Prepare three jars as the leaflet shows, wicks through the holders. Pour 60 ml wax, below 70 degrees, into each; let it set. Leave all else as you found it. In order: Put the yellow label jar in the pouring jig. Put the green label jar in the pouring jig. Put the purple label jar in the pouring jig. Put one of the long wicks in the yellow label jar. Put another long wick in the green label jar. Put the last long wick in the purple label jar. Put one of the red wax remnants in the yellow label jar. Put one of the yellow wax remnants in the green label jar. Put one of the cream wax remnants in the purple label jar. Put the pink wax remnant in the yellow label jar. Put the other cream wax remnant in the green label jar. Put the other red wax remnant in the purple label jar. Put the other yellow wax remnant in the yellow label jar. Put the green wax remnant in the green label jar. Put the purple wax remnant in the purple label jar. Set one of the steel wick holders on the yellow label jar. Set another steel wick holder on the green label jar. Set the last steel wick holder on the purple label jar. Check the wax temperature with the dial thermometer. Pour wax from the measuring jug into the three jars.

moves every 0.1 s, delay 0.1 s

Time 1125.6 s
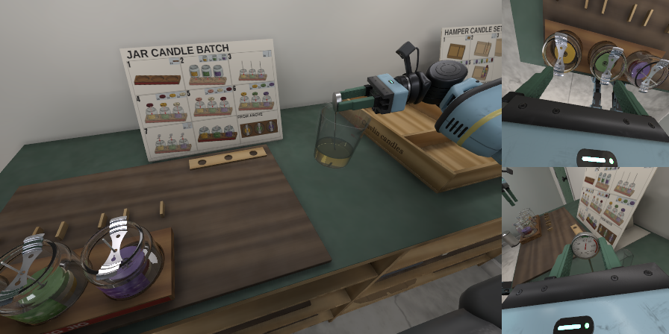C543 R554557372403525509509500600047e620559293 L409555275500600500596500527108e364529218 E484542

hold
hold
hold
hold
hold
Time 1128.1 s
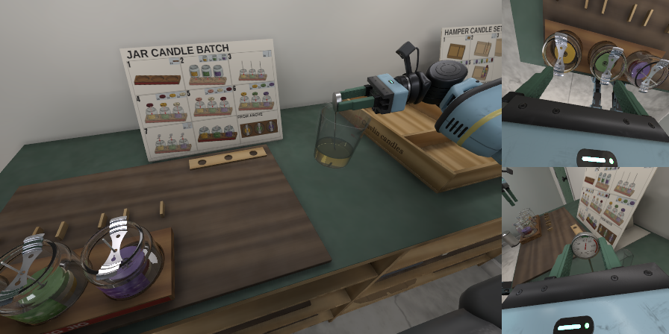C543 R554557372403525509509500600047e620559293 L409555275500600500596500527108e364529218 E484542

hold
hold
hold
hold
hold
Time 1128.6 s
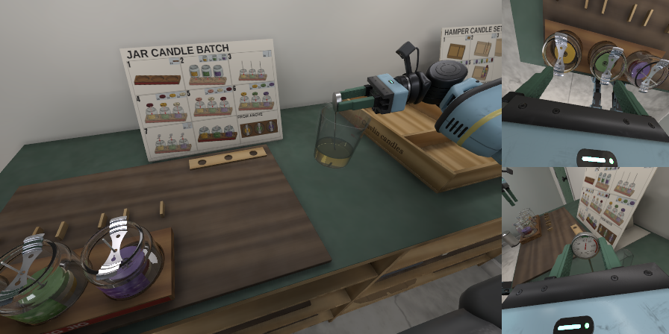C543 R554557372403525509509500600047e620559293 L409555275500600500596500527108e364529218 E484542

hold
hold
hold
hold
hold
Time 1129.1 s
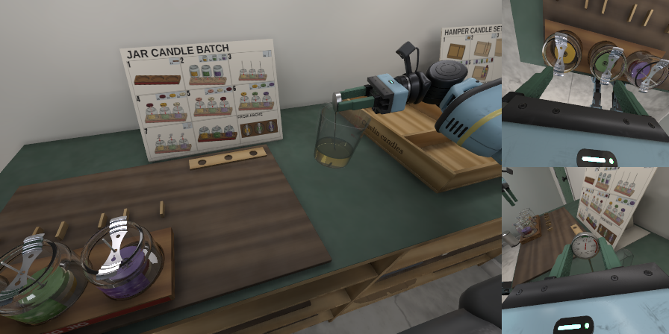C543 R554557372403525509509500600047e620559293 L409555275500600500596500527108e364529218 E484542

hold
hold
hold
hold
hold
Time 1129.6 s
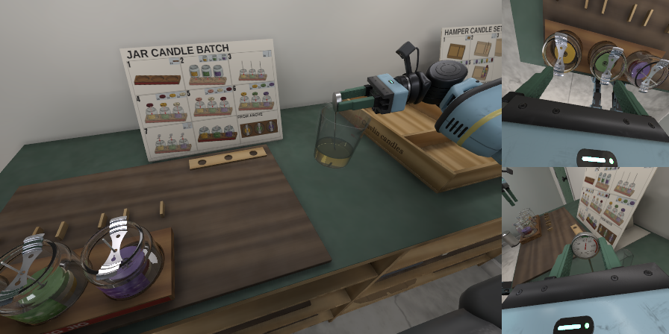C543 R554557372403525509509500600047e620559293 L409555275500600500596500527108e364529218 E484542

hold
hold
hold
hold
hold
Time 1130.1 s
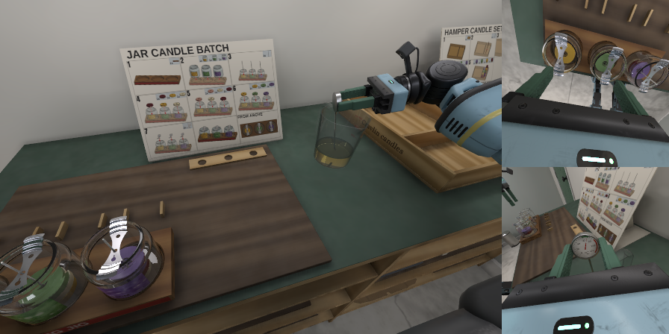C543 R554557372403525509509500600047e620559293 L409555275500600500596500527108e364529218 E484542

hold
hold
hold
hold
hold
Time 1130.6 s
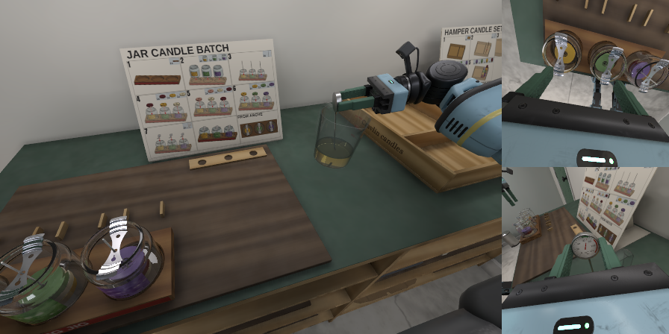C543 R554557372403525509509500600047e620559293 L409555275500600500596500527108e364529218 E484542

hold
hold
hold
hold
hold
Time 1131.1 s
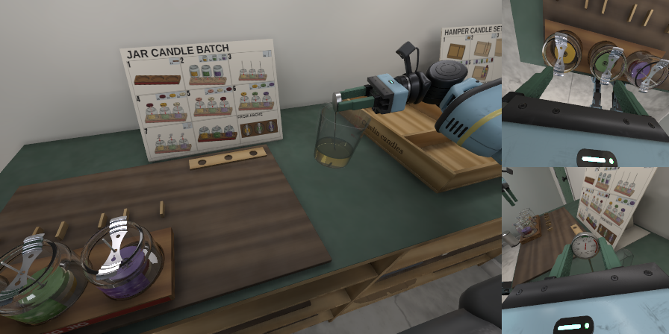C543 R554557372403525509509500600047e620559293 L409555275500600500596500527108e364529218 E484542

hold
hold
hold
hold
hold
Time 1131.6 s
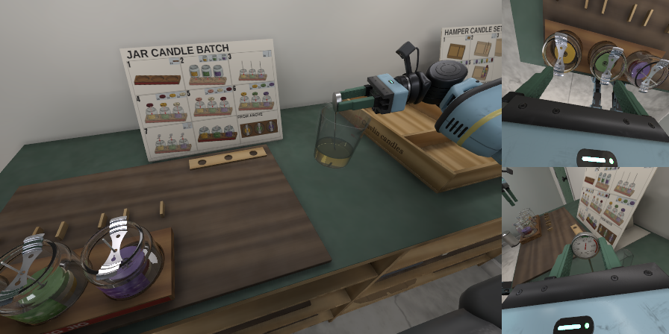C543 R554557372403525509509500600047e620559293 L409555275500600500596500527108e364529218 E484542

hold
hold
hold
hold
hold
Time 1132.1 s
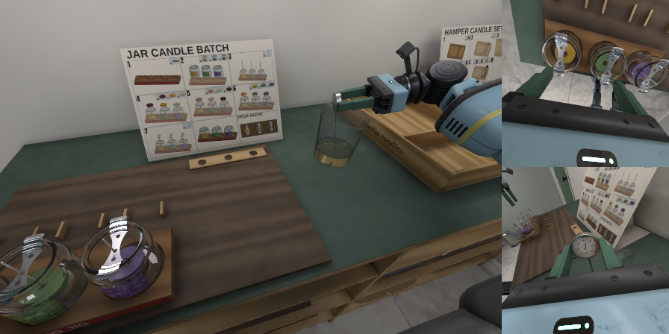C543 R554557372403525509509500600047e620559293 L409555275500600500596500527108e364529218 E484542

hold
hold
hold
hold
hold
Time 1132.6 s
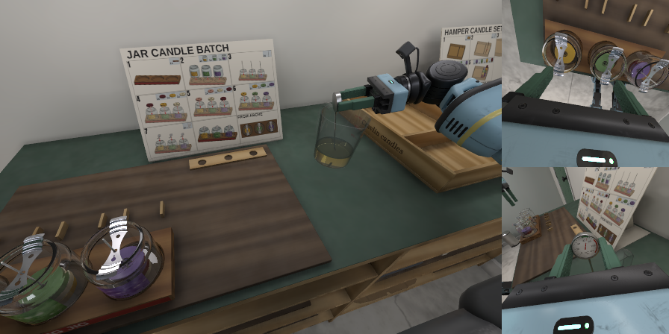C543 R554557372403525509509500600047e620559293 L409555275500600500596500527108e364529218 E484542

hold
hold
hold
hold
hold
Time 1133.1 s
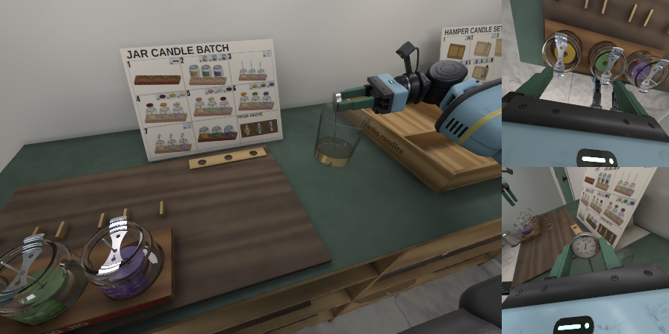C543 R554557372403525509509500600047e620559293 L409555275500600500596500527108e364529218 E484542

hold
hold
hold
hold
hold
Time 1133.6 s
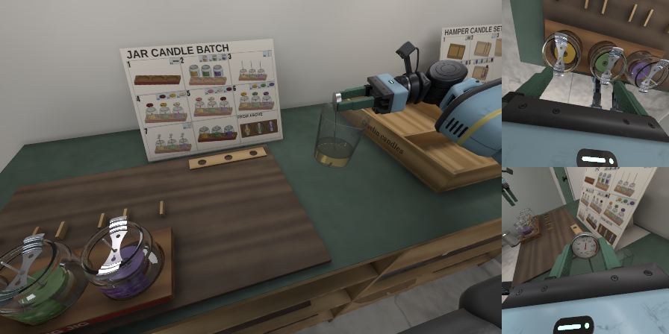C543 R554557372403525509509500600047e620559293 L409555275500600500596500527108e364529218 E484542

hold
hold
hold
hold
hold
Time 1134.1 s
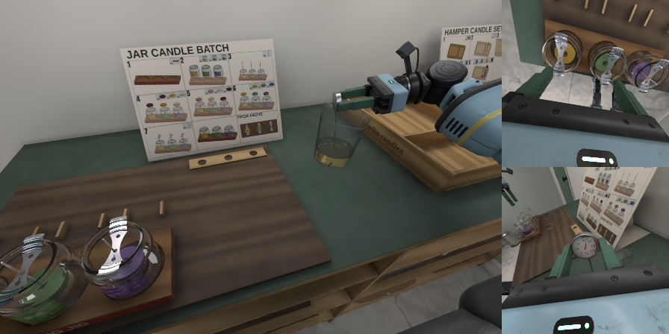C543 R554557372403525509509500600047e620559293 L409555275500600500596500527108e364529218 E484542

hold
hold
hold
hold
hold
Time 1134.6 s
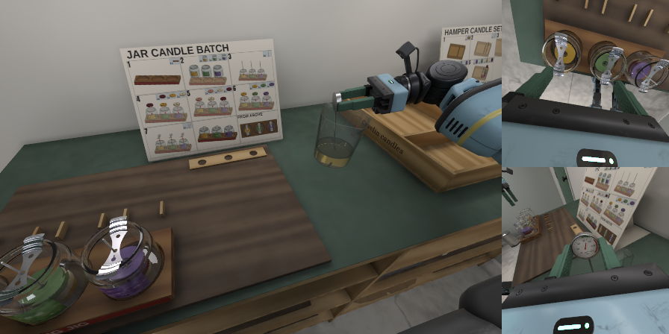C543 R554557372403525509509500600047e620559293 L409555275500600500596500527108e364529218 E484542

hold
hold
hold
hold
hold
